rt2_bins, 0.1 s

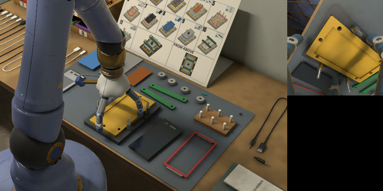R 370 71 49, 2 0 -100, 99 15 2, 130, tips 0 -73 146, 64 36 147, -63 36 147. Base. Camera -268 -530 865, 60 47 -65, 63 -78 2

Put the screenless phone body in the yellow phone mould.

0 128 129 134 128 128 128 45 128 132 128 124 126 128 132 126 128 128 128 128
